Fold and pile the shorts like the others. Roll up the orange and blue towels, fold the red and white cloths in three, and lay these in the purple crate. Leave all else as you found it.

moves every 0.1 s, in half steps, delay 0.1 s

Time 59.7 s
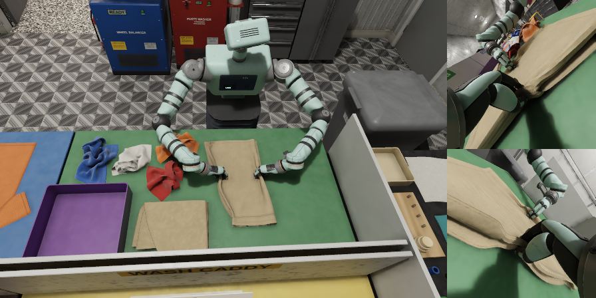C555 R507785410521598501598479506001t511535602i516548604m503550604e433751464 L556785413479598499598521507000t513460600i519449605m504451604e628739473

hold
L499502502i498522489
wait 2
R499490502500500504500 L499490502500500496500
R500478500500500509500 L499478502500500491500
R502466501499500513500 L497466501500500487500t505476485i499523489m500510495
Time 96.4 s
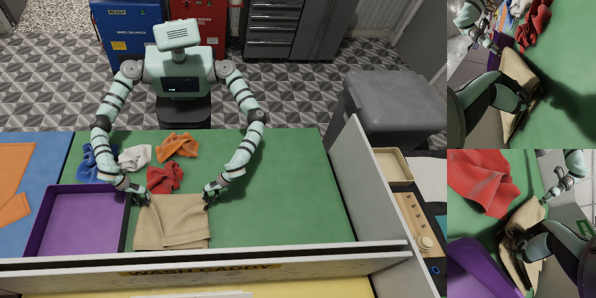C555 R422772369502593462600500507008t513530604i518550605m503550605e369739448 L497772375503593463600500506004t513470604i518453605m504453605e546729458

hold
hold
hold
R500496504
R500492504 L501494503
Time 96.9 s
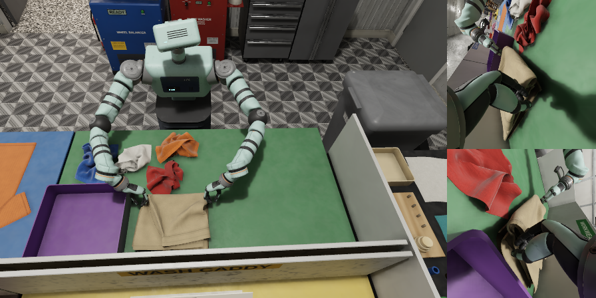C555 R421773369502593462600500507008t513530604i518550605m503550605e369739448 L499772375503593463600500506008t512471605i518451605m504451605e547729458

R498478504 L506480507
R501462503 L512464512
R501452503 L516452517
R500446504 L518448517e515472505
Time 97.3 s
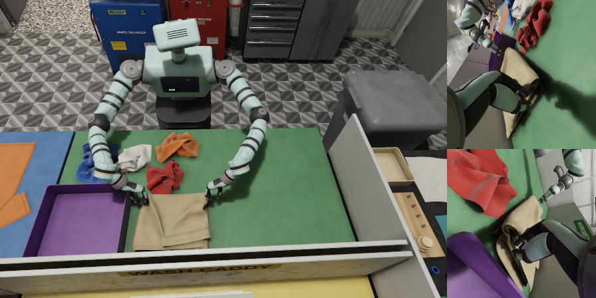C555 R421767369502593462600500507008t513530604i518550605m503550605e368737448 L501767376503593463600500507008t512471605i518451605m504451605e549727459

R500450504 L515452520
R499458502501502498500 L509458522t500502500i500498500m500498500
R499470502500508496500 L504466524504498502500
R498482504497516492500 L498476528506496501500t500502500i500498500m500498500
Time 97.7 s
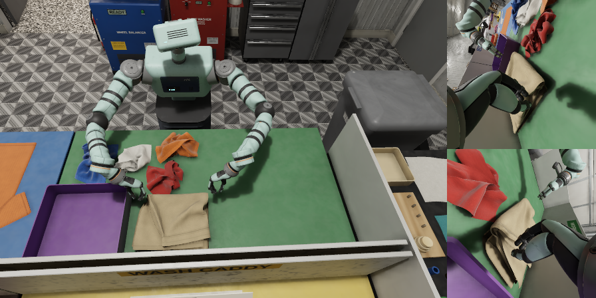C555 R421758369503593463600499505008t513530604i518550605m503550605e368732447 L504758380503593463600500507010t512472605i518450605m504450605e554721462

R496486503496522489500 L493480530508494502500t500503500i500497500m500497500
R494488504497526488500 L489478532508494502500
R492488503497528488500e473504514 L487478536508492502500t500504500i500496500m500496500
R490490502497530488500 L484480539510492502500t500502500i500498500m500498500
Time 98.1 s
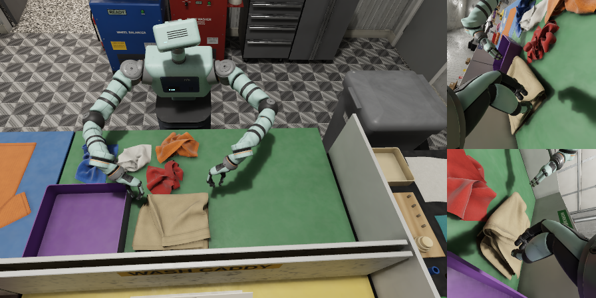C555 R420756369503592460599492488008t513530604i518550605m503550605e363734449 L502754386503595468599500511016t512475605i518447605m504447605e558718464

R488488503496530485500 L480482543510494502500t500504500i500496500m500496500
R486490502496530485500 L475484544508494502500t501502500i500498500m500498500
R481490502495530487500 L470484545508492502500t501505500i500495500m500495500
R479492501496532485500 L466482548509492504500t500502500i500498500m500498500
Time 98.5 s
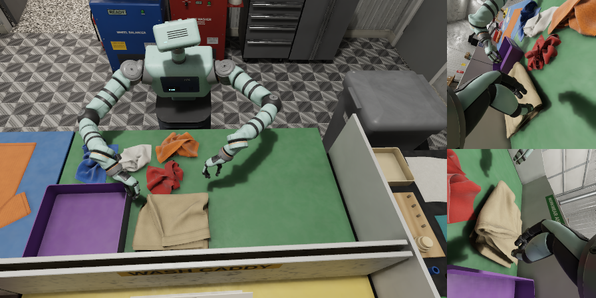C555 R417754369503590457592481466008t513530604i518550605m503550605e356734453 L497751396504597474598501517023t513478605i518443605m504443605e561715467

R477490502496532485500 L460484552510494502500t500505500i500495500m500495500e501480503
R472490502496532485500 L457486555510492502500t500502500i500498500m500498500e499478502
R471492502496532485500 L451488557510492502500t500506500i500495500m500495500e495482497
R469490501496534485500 L447488557510494502500t500502500i500499500m500498500e488484492
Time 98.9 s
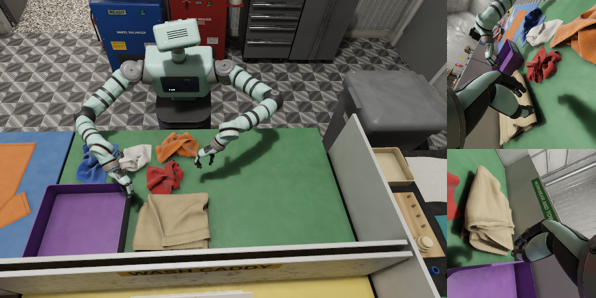C555 R411752369502589454578470445008t513530604i518550605m503550605e350736457 L488748407503598481597501524031t513482605i518438605m503438605e562710469

R466492502498534486500 L442488557510494502500t500506500i500495500m500495500
R462492500496534485500 L439490560510494502500t500502500i500498500m500499500
R461494499496534485500 L436492561508494502500t500506500i500494500m500495500
R458494500495532487500 L433492562507492503500t500502500i500498500m500498500
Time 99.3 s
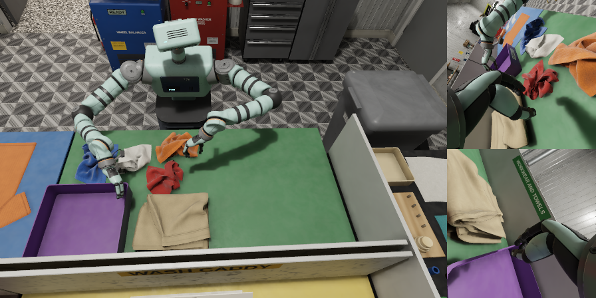C555 R403751368500588452557460428008t513530604i518550605m503550605e345738462 L475746420503599488596501529040t512487605i518434605m503435605e560706467

R456494499495532487500 L432492561507494503500t500505500i500495500m500495500
R453494500496532485500 L431492558508494502500t500502500i500498500m500498500
R453494500498532486500 L429496557508494502500t500505500i500495500m500495500
R452494499497532488500 L430496555507494503500t500502500i500498500m500498500
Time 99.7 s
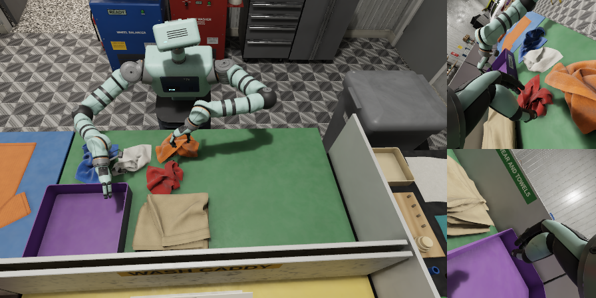C555 R393751367498586450534453418008t513530604i518550605m503550605e343741465 L459745432502600494594500534048t512491605i518430605m503430605e553701463

R452496499497532488500 L435496553507496503500t500504500i500496500m500496500
R452496499497530488500 L437496550505496503500
R453494500496528489500 L441496545505496503500t500504500i500497500m500497500
R453496500496528489500 L451496539504496502500m500498500
